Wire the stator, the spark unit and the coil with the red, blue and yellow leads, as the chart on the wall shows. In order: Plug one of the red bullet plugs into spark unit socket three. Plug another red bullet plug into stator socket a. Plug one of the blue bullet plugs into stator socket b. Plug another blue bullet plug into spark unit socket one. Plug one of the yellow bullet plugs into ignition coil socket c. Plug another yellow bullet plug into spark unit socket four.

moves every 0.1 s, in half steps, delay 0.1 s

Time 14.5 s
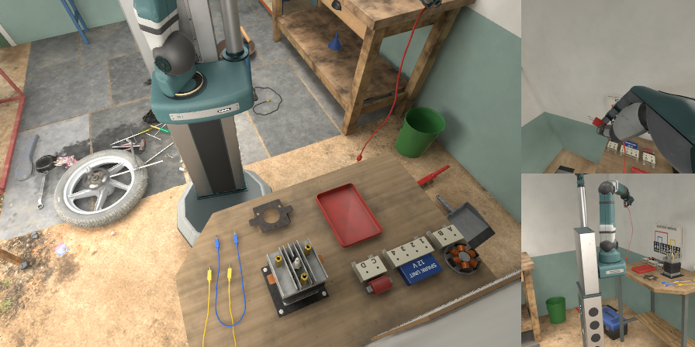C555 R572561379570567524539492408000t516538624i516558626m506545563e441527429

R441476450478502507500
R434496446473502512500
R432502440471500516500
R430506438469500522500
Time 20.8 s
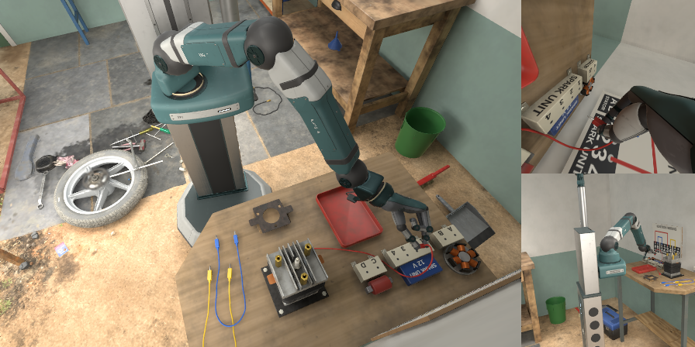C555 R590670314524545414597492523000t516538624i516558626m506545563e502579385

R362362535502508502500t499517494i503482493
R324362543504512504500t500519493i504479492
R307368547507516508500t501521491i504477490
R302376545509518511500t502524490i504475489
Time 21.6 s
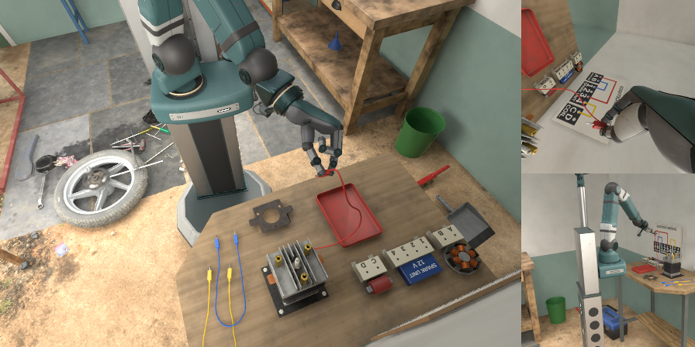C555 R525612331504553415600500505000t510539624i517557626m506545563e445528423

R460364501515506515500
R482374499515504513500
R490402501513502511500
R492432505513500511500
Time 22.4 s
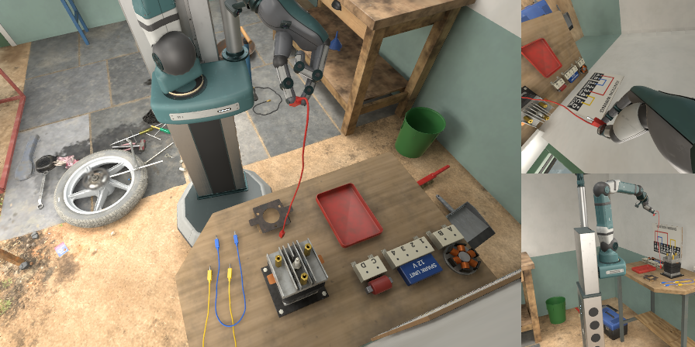C555 R513574336490567427598517502000t516538624i516557626m506545563e431528437

R499498510504498506500t502524490
R497500510502498504500
R497508510502498504500
R499522510504498506500
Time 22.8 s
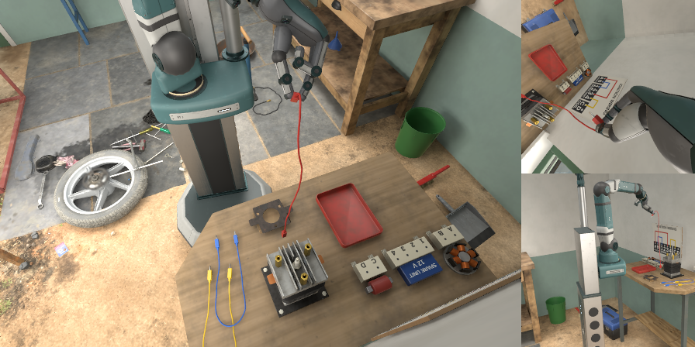C555 R513573338488569429598521504000t519538624i516558626m506545563e431528437

R505552510504496504500
R513584511498494500500
R529608516494492494500t499524490
R547622521489488491500
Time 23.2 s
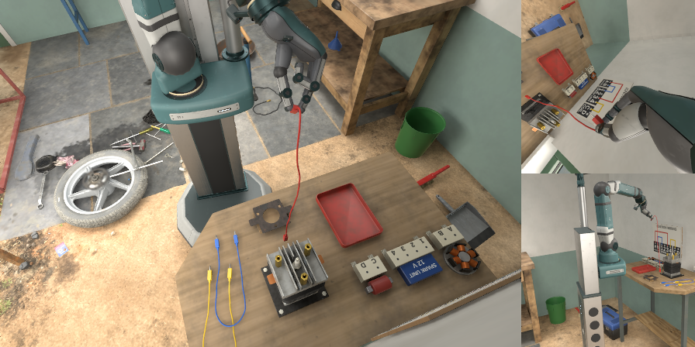C555 R514585340489570429597523507000t519538624i516558626m506545563e432528436

R566622522487484489500
R577612519487484487500
R585608515489484487500t498523490
R587608508489486487500
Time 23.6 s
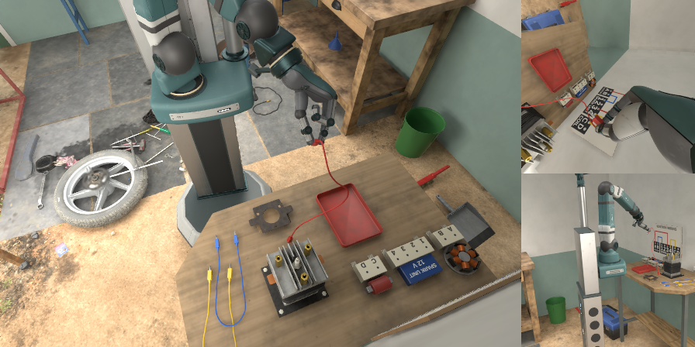C555 R525607344500565424597517515000t519538624i516558626m506545563e440527428

R588608502489488487500
R588608494489488487500
R585608486489492487500
R585608478489494485500t497524490
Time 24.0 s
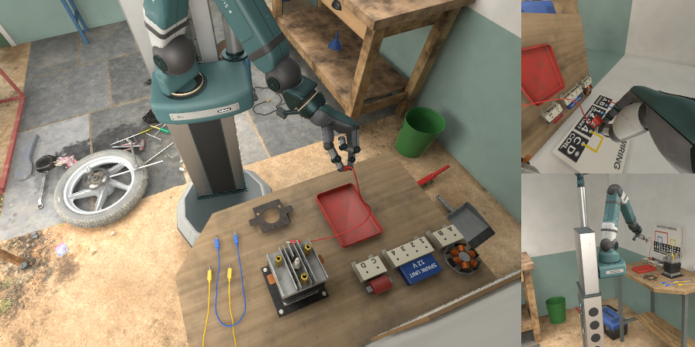C555 R546634343514557419597509523000t519538624i516558626m506545563e462533412

R584608469489494485500
R584608461489496487500
R581604451491498489500
R576600443493500492500
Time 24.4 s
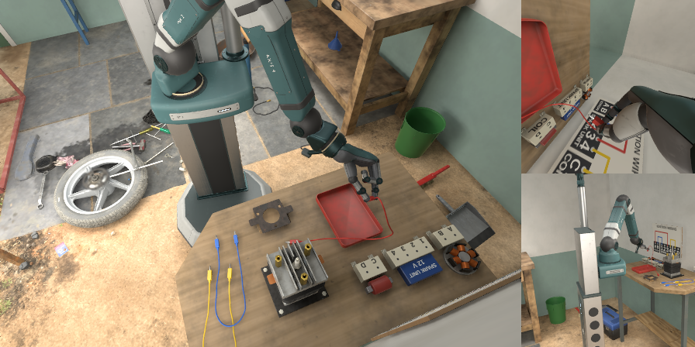C555 R564657336522549416596501526000t517538624i516558626m506545563e487552396

R570586441
R565570444498502498500
R559550448
R555532454
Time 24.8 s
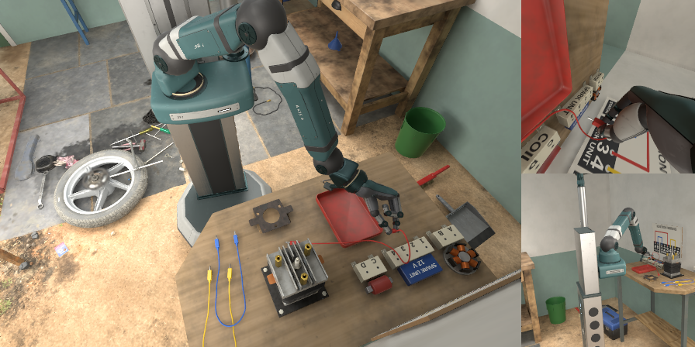C555 R579676323523545414597499525000t514538624i516558626m506545563e500574386

R548520463
R538514471
R527508480
R515504489t505523490
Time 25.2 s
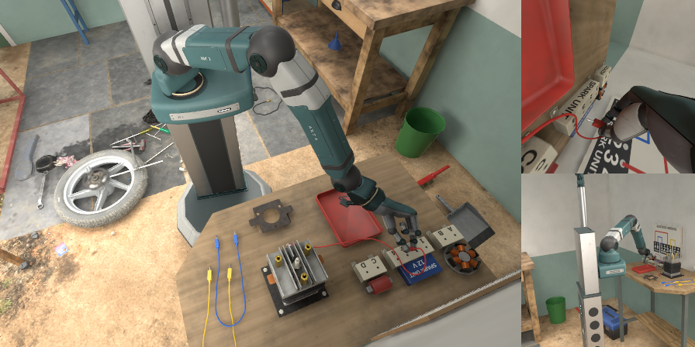C555 R589682315523545414597499525000t512538624i516557626m506545563e504586383

R508500495t505516494i503482493
Rt505511496i502487495
hold
Rt504513496i501488496
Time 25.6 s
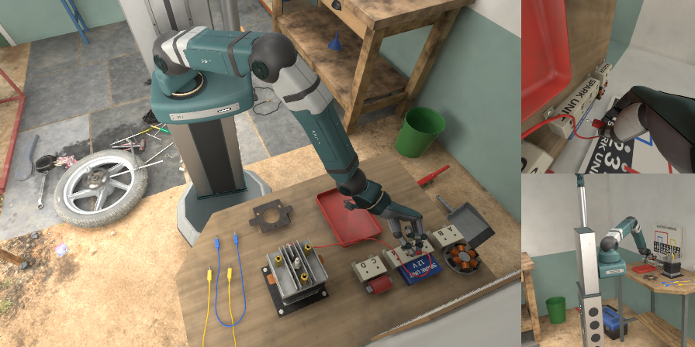C555 R591682313523545414597499525000t513538624i517557626m506545563e505589383

hold
hold
hold
hold
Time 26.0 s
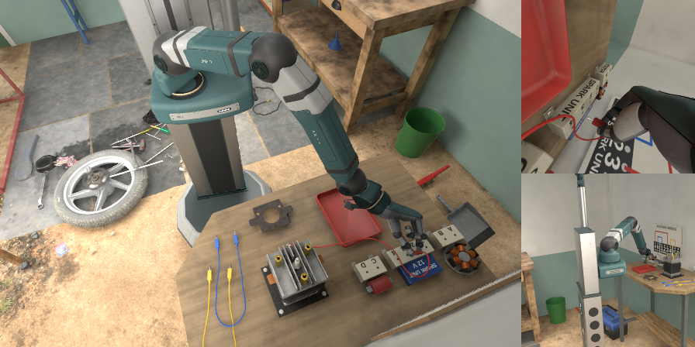C555 R591682313523545414597499525000t515538624i517558627m506545563e505589383

hold
hold
hold
hold
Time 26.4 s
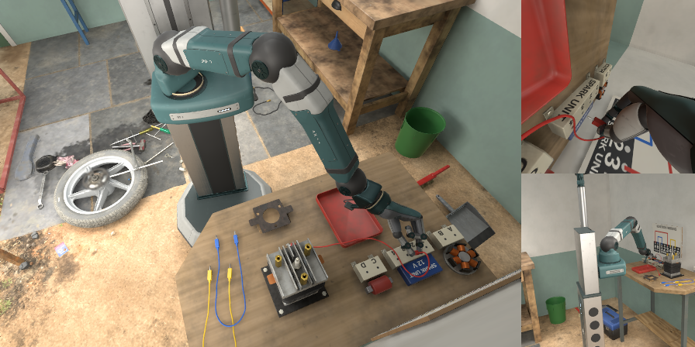C555 R591682313523545414597499525000t515538624i516559627m506545563e505589383

hold
hold
hold
hold
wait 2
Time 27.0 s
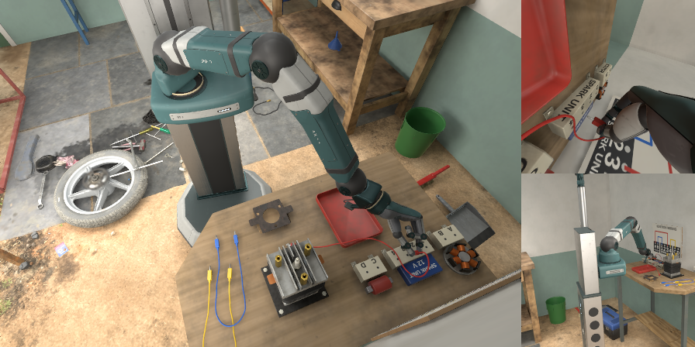C555 R591682313523545414597499525000t516538624i516559627m506545563e505589383

hold
hold
hold
hold
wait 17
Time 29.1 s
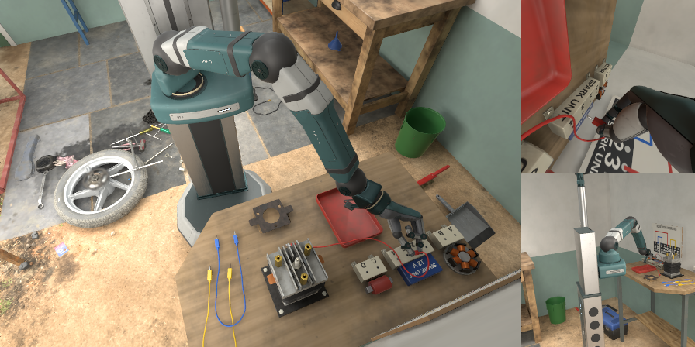C555 R591682313523545414597499525000t516538624i516559627m506545563e505589383

hold
hold
hold
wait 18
R500504498503504490500
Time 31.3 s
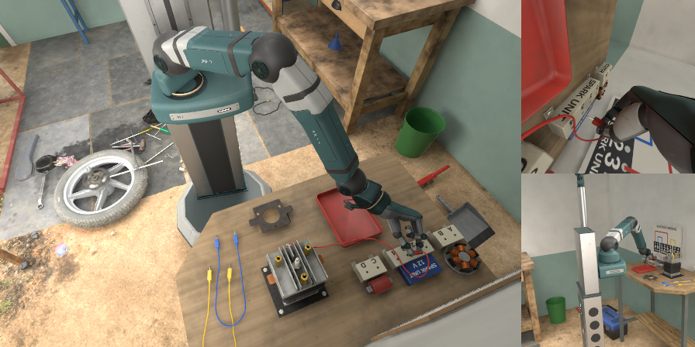C555 R591682313523545414597499525000t516538624i516559627m506545563e505589383

R500508496505506482500
R500510498503504486500
R500510498502502494500
R498508500
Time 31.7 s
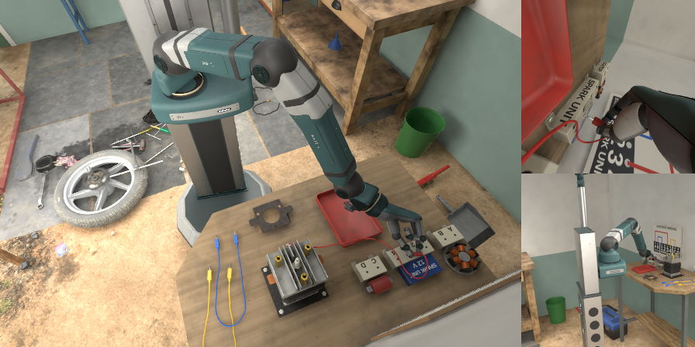C555 R591684313524545414597489522000t516538624i516559627m506545563e505591382

R498504500
R500504500
R500504500
R500504500
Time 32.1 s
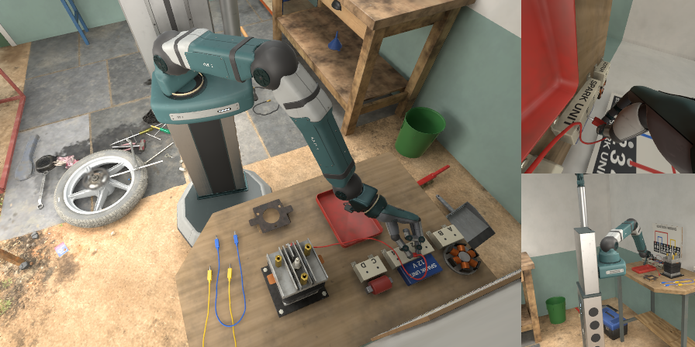C555 R591685313524545414597489522000t517538624i516559627m506545563e505593382

R500504500
hold
Ri502485495
Rt500515494i502482493
